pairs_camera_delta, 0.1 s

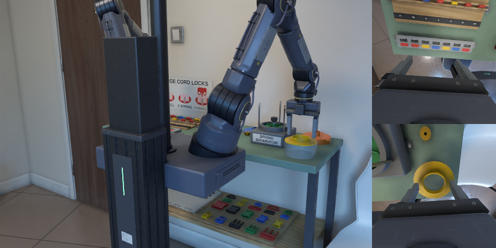R 427 34 1316, 2 97 24, 82 13 -56, 80. L -205 -168 1696, 2 97 24, 81 13 -57, 110. Base. Camera 442, -2 -97 -24

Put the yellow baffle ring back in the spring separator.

R: position x=+0 y=+10 z=+2 rotation rx=-0.1 ry=+0.1 rz=-0.1 | L: position x=+0 y=+0 z=+0 | base forward=+0 left=+0 turn_left=+0.0
